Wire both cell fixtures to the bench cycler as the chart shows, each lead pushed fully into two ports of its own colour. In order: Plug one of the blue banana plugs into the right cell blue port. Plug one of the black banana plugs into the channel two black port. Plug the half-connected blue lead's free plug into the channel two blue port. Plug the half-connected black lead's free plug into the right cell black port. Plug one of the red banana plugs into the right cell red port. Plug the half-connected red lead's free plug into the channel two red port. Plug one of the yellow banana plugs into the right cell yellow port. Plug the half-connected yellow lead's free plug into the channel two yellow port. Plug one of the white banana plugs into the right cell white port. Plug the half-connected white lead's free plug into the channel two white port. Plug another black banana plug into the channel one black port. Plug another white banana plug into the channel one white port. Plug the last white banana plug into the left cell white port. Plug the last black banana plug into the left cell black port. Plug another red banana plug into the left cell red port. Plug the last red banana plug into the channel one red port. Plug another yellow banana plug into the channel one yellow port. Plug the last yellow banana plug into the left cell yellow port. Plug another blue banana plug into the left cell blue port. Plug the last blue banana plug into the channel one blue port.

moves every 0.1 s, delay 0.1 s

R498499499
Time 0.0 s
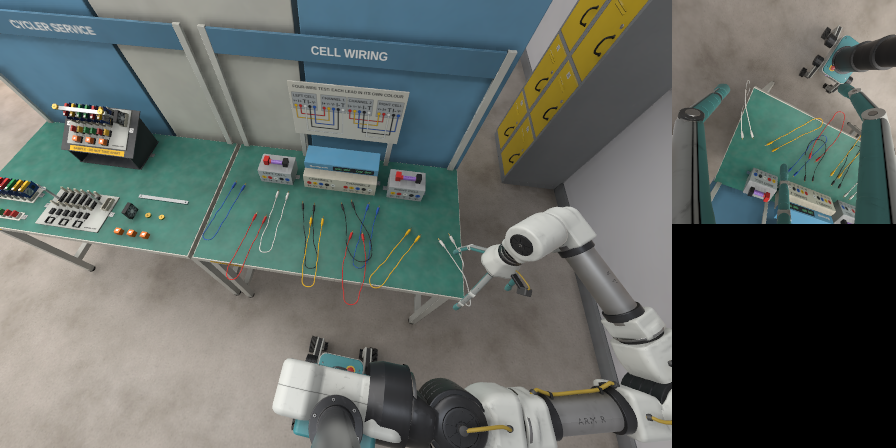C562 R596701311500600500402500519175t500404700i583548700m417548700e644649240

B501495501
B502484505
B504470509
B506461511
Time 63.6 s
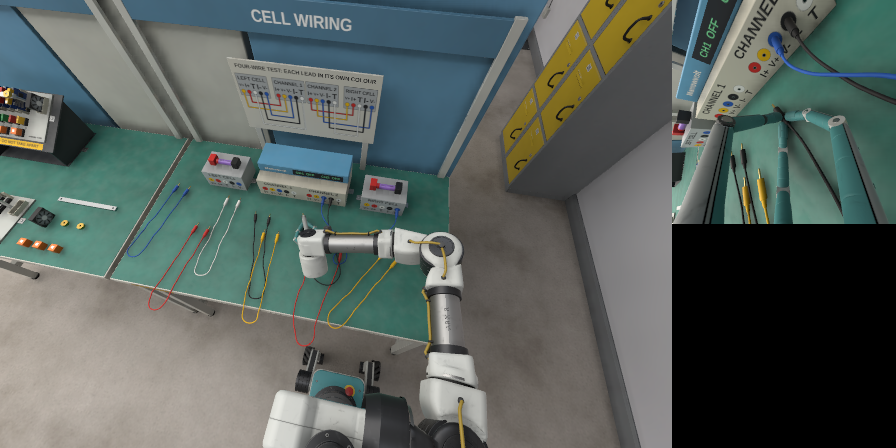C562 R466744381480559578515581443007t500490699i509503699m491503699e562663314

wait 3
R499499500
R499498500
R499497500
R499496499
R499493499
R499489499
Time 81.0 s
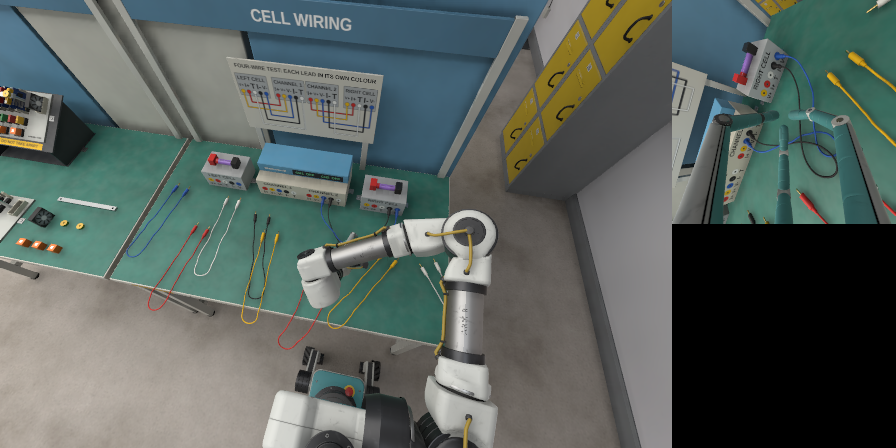C562 R513718350533559574476581446017t500485699i513507699m487507700e564630310

hold
hold
B496501500
B486505500
B471511500
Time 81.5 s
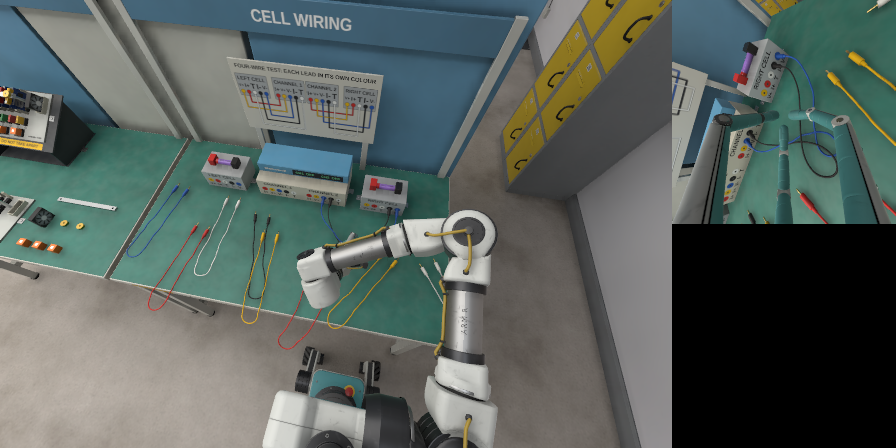C562 R512718350533559574476581446017t500485699i513507699m487507700e564630310

B458517500
B449520500
B445521500
B448520500
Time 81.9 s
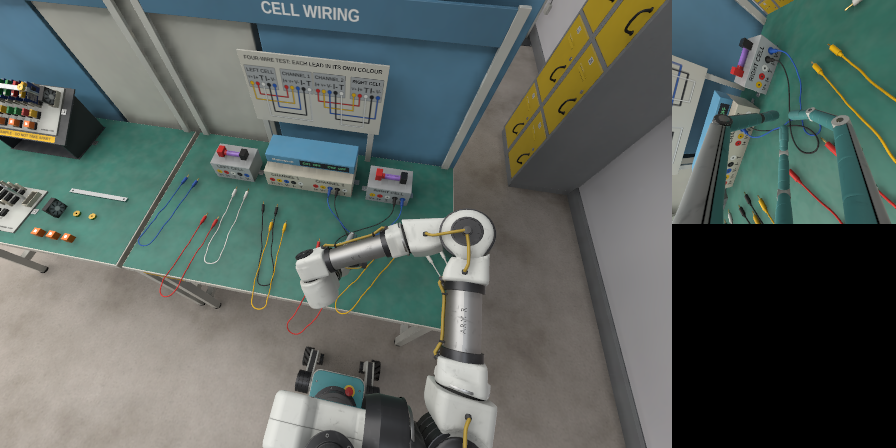C562 R511718350533559574476581446017t500485699i513507699m487507700e562630311

B456516500
B469511500
B484505500
hold
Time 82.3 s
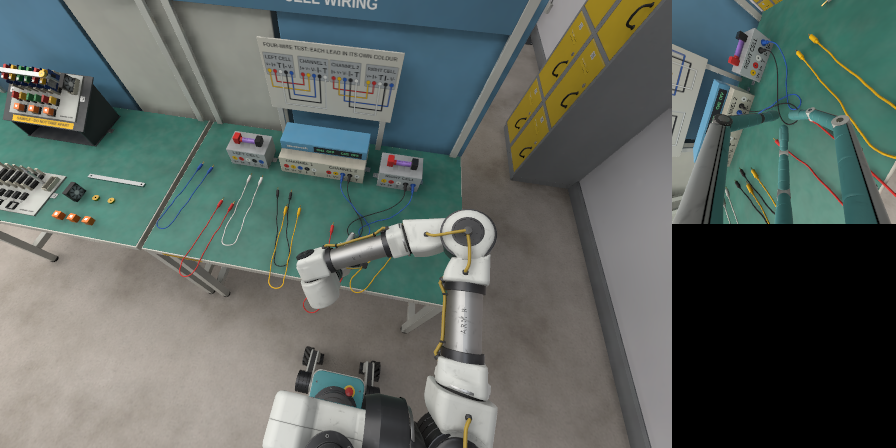C562 R513718350533559574477581446017t500485699i513507699m487507700e565630310

hold
hold
hold
hold
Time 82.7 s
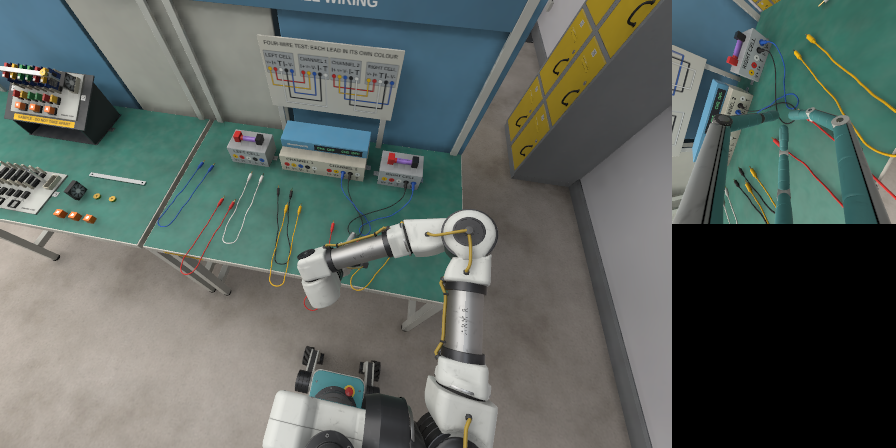C562 R513718350533559574476581446017t500485699i513507700m487507700e564630310

hold
R498512499
R498524499
R498536499
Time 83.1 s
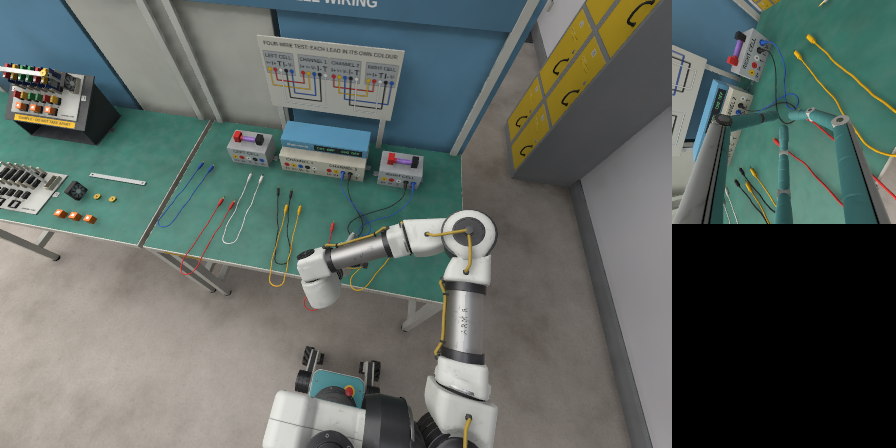C562 R512718350533559574476581446017t500485699i513507699m487507700e564630311

R498538500
R497538499
R498535499e491524505
R498524499
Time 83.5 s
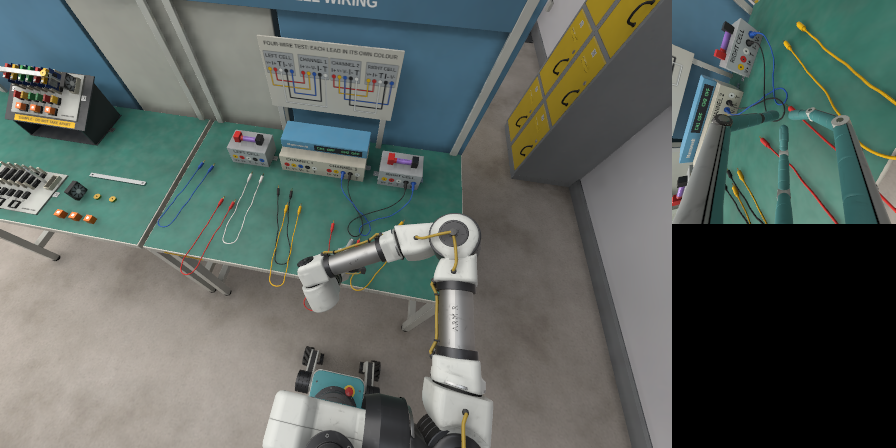C562 R512731350533559574476581446017t500485699i513507699m487507700e561640313

hold
R499503499
hold
hold
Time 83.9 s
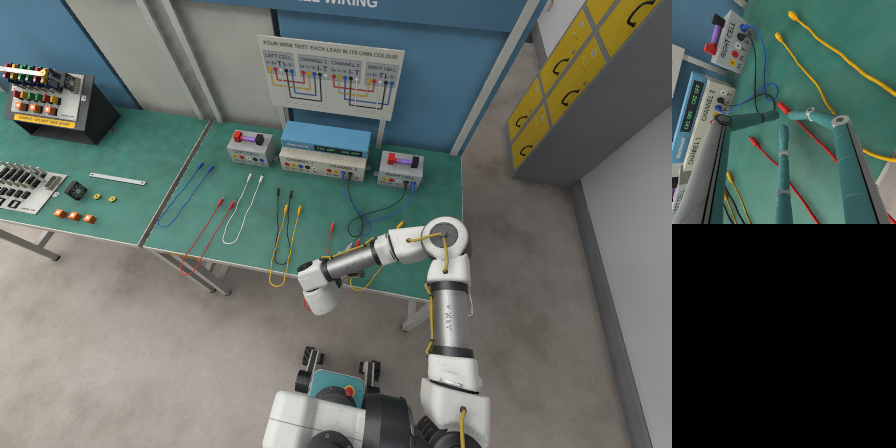C562 R512737350533559574476581446017t500485699i513507699m487507700e559643314

hold
hold
R503503505500499500500
R507507511500498500500
R509511514500498500500
